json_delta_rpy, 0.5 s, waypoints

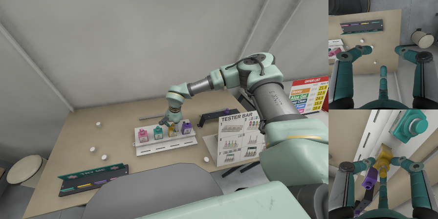R 470 -145 951, 0 0 -100, 100 2 0, 39, tips 0 -28 146, 24 14 147, -24 14 146. L 335 461 1223, -1 0 -100, -42 91 0, 58, tips 0 37 147, 32 -18 146, -33 -18 147. Base. Head -12 48. Camera 103 -14 1520, 66 -14 -74, -21 -98 0

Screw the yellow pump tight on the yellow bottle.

{"right": {"position": {"x": 0.1, "y": 0.1, "z": 0.1}, "rotation": {"roll": 0.0, "pitch": 0.0, "yaw": -0.1}, "grip": 0.08, "thumb": {"thumb_x": 0.0, "thumb_y": 10.1, "thumb_z": 0.8}, "index": {"index_x": -9.4, "index_y": -5.6, "index_z": 0.1}, "middle": {"middle_x": 7.7, "middle_y": -4.6, "middle_z": 0.8}}, "left": {"position": {"x": 0.0, "y": 0.3, "z": -0.1}, "thumb": {"thumb_x": 0.0, "thumb_y": 0.3, "thumb_z": -0.7}, "index": {"index_x": 0.8, "index_y": 0.7, "index_z": 0.5}, "middle": {"middle_x": -0.5, "middle_y": 0.0, "middle_z": -0.3}}, "base": {"forward": 0.0, "left": 0.1, "turn_left": 0.0}}
